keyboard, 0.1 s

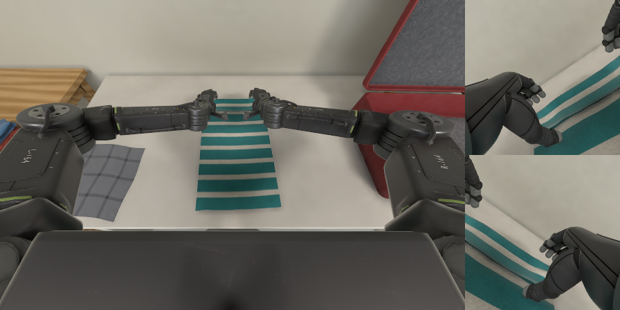R 79 470 503, -19 89 42, -3 -43 90, 57, tips 13 5 105, 18 74 105, 3 74 105, -11 74 102, -23 76 91. L -70 470 498, 16 89 43, 3 43 -90, 56, tips 13 -5 105, 18 -74 105, 3 -74 106, -10 -74 102, -22 -73 92. Base. Head 0 60. Camera 1285, 0 87 50, 100 0 0

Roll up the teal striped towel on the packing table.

R> d2 r2 w1 k3 L> a2 r1 w1 k3
